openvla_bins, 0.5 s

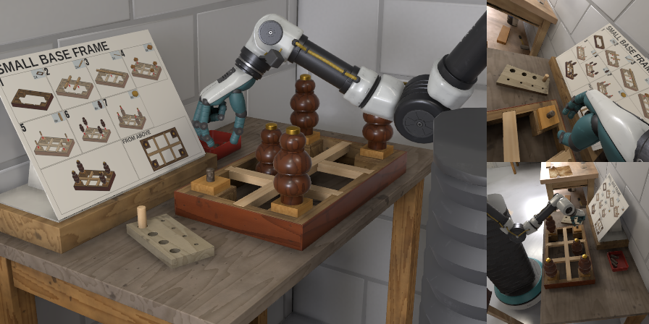R -42 -46 1376, 1 94 33, -99 6 -15, 31, tips 15 24 124, 23 70 126, 6 70 125, -10 40 66, -22 39 59. Base. Camera 566, -1 -94 -34

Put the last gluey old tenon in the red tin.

112 148 116 128 139 131 84 128 128 128 128 128 128 128 128 128 128 128 128 128 128 128 128 128 128
